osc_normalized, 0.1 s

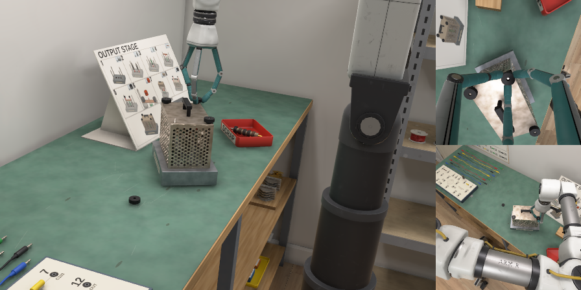R 456 -357 175, 1 0 -100, -92 39 -1, 19, tips 0 -17 198, 14 7 198, -13 6 199. Base. Camera 8 906 560, 27 -89 -36, -94 -32 9

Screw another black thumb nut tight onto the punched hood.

[0.005, -0.002, -0.003, -0.003, -0.005, -0.325, 0.95, 0.000, 0.000, 0.000, 0.000, 0.000, 0.000, 0.000, 0.000, 0.000, 0.000, 0.000, 0.000]
